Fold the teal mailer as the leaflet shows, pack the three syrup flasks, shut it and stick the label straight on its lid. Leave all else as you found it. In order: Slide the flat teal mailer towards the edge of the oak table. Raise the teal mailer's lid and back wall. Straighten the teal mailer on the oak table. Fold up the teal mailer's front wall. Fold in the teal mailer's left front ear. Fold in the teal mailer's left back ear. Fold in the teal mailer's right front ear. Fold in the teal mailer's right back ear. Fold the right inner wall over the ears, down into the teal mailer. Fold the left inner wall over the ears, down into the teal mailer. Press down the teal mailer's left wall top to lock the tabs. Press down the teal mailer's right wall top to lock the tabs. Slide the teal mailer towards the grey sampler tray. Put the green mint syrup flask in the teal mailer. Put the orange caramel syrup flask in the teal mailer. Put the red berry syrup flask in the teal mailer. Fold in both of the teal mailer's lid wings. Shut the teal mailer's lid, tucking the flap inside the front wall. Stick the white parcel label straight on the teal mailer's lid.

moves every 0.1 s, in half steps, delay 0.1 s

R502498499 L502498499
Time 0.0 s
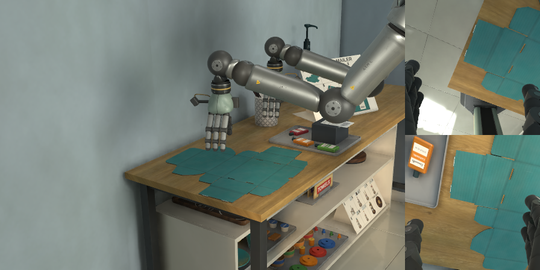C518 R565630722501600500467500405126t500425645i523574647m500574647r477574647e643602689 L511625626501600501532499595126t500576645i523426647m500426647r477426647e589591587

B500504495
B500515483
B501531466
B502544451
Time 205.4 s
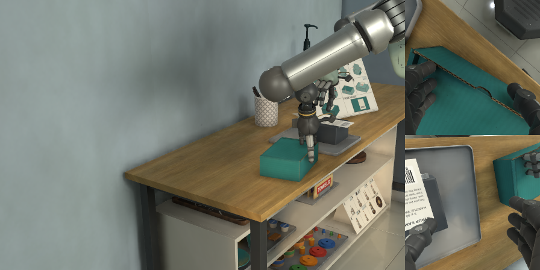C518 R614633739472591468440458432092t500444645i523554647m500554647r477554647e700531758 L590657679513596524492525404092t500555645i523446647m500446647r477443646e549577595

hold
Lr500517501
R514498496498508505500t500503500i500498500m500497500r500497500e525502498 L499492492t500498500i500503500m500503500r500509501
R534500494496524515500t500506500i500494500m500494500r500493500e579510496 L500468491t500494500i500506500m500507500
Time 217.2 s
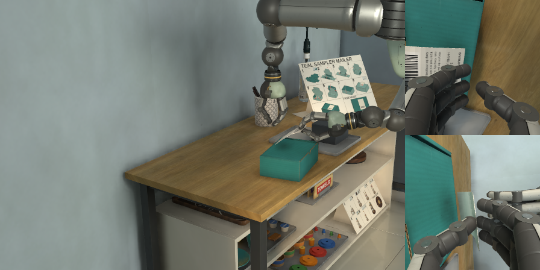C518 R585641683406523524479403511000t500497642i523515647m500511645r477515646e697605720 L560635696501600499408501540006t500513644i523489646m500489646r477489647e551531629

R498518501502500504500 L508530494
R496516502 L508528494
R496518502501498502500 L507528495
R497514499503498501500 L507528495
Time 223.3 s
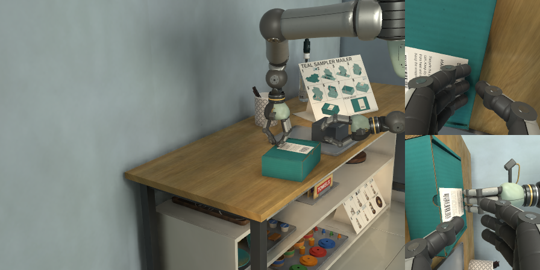C518 R607640679405521524481402510021t500480644i523518647m500519647r477519646e719605715 L564651693502600499408502540005t500513645i523489646m500490647r477489647e552540631

R556482532 L546496466501502502500m500499500
R554484533 L524520481m500499500
R548484535 Lr500500499
R549484537 L497494499
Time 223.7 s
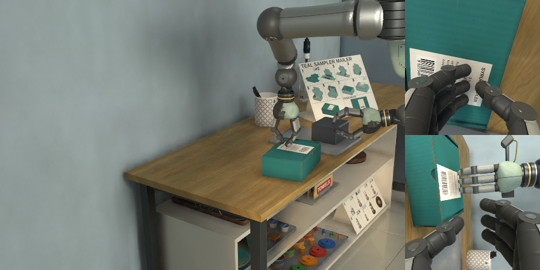C518 R618637685405521524481402510021t500480644i523518647m500519647r477519646e729596722 L571652689501600500409501541006t500513645i523489646m500489647r477489647e551541629

R540488526 L513478501
L540482502
L545502502
L522524501
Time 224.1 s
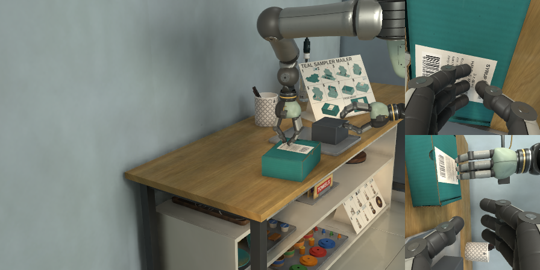C518 R624635690405520524482402510021t500480644i523518647m500519647r477519646e733591725 L576650690501600500409501541006t500513645i523489646m500489647r477489646e552541630

R499500498
L499492498
L508478483
R501498497 L520482461
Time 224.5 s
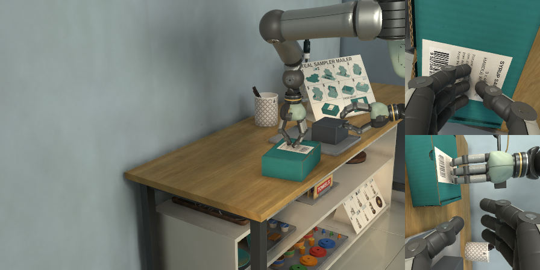C518 R624635690405520524482402510021t500480644i523518647m500519647r477519646e733591725 L577651690501600500409501541005t500513645i523489646m500489647r477489646e552541630

L520502456
L509524476
L503520492
L500490500
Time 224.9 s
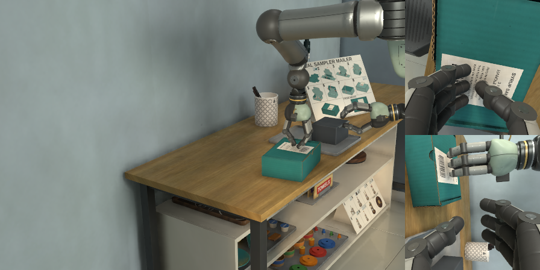C518 R624635690405520524482402510021t500480644i523518647m500519647r477519646e733591725 L580653684501600500409501541005t500512645i523489646m500489647r477489646e550543627

L513478501
L538484501e510490517
Re495500502 L541502499
L522522499
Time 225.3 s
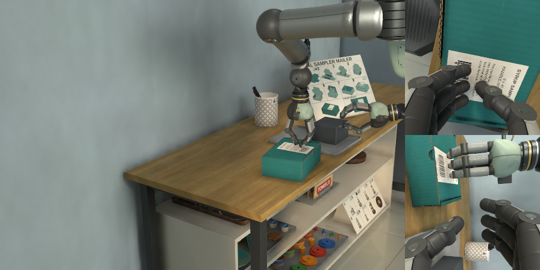C518 R624635690405520524482402510021t500480644i523518647m500519647r477519646e733591725 L585650684501600500409501541005t500513645i523489646m500489647r477489646e552541630

L498506496
L485458485
L472418477
L465414465
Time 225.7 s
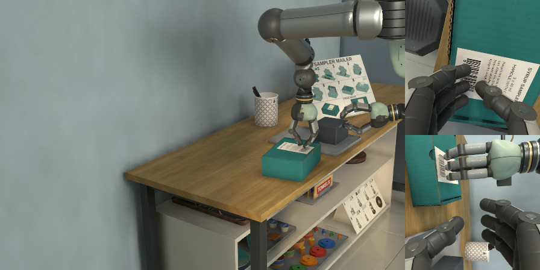C518 R624635690405520524482402510021t500480644i523518647m500519647r477519646e733591725 L584646683501600500409501541005t500513645i523489646m500489647r477489646e549537626

L456424454
L448438446
L442444443
L440446439
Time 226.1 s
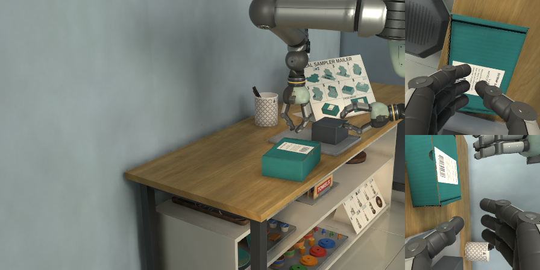C518 R624635690405520524482402510021t500480644i523518647m500519647r477519646e733591725 L574631673501600500409501541005t500513645i523489646m500489647r477489646e542527611

L455458452
L479482477
hold
L502500499
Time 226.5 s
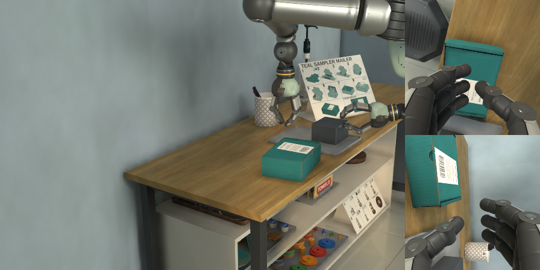C518 R624635690405520524482402510021t500480644i523518647m500519647r477519646e733591725 L566624665501600500409501541005t500513645i523489646m500489647r477489646e539523603

hold
hold
hold
R503498497
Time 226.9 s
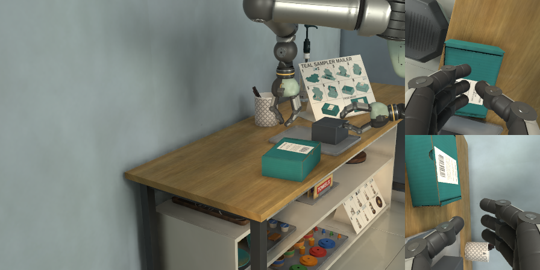C518 R624635690405520524482402510021t500480644i523518647m500519647r477519646e733591725 L566624665501600500409501541005t500513645i523489646m500489647r477489646e539523603

hold
hold
hold
R506492504t500496500i500504500m500504500r500504500 L494492472t500503500i500497501m500497500r500497501
